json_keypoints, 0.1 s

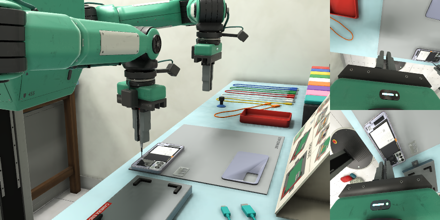R 452 -82 62, 1 0 -100, 95 -33 0, 8. L 521 199 131, -1 0 -100, -1 -100 0, 8. Base. Camera 807 -786 337, -38 89 -26, 92 39 0
{"right": {"points": [451.8, -82.5, 182.4, 439.0, -77.3, 62.3, 465.9, -86.6, 62.4]}, "left": {"points": [521.6, 198.2, 251.0, 520.7, 184.4, 131.0, 521.0, 212.7, 131.1]}, "base": [0.0, 0.0, 0.000]}

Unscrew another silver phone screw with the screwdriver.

{"right": {"points": [452.3, -82.2, 187.3, 444.8, -76.1, 67.3, 460.8, -88.0, 67.4]}, "left": {"points": [521.8, 198.1, 251.2, 520.9, 183.8, 131.1, 521.2, 213.0, 131.2]}}
